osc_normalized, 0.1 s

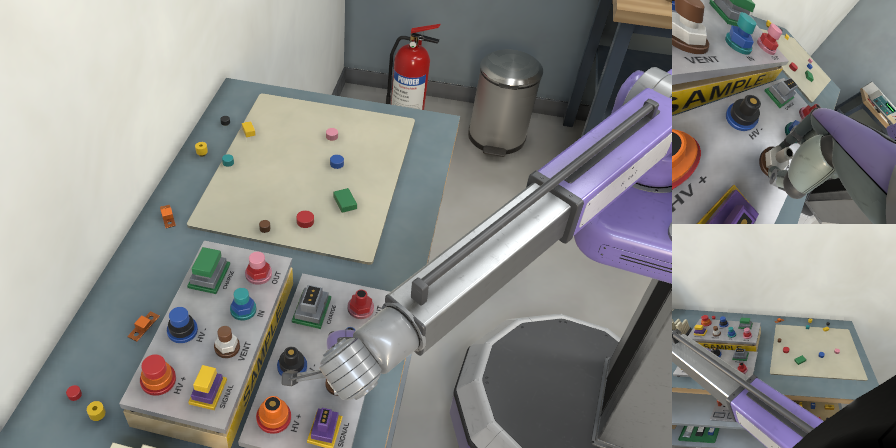R 456 608 51, 0 0 -100, 36 -93 0, 9, tips 15 26 122, 17 67 123, 7 33 70, -8 29 64, -17 31 56. Base. Camera 230 1204 1086, 25 -64 -72, -93 -38 1

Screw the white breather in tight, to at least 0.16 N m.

[0.004, 0.003, -0.006, -0.001, 0.000, 0.028, 0.80, 0.001, -0.013, 0.000, -0.001, 0.015, 0.000, 0.000, 0.000, 0.000, 0.001, -0.002, 0.013, 0.000, 0.000, 0.000, 0.000, 0.000, 0.000]
